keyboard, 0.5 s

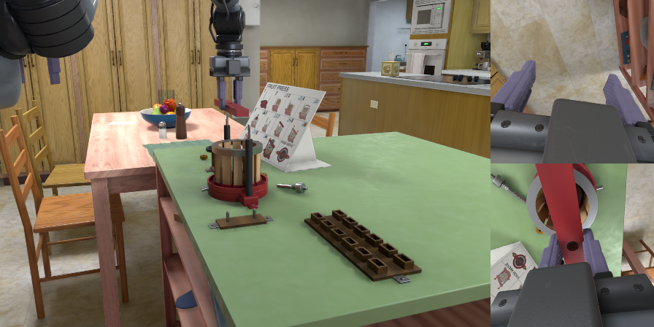R -40 147 1098, 0 100 -1, -96 -1 -29, 30. L -545 83 1132, 0 100 0, 98 0 -20, 94. Base. Camera 380, 0 27 96, 100 0 0

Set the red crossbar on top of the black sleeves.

R> d15 f5 s8 q1 x30
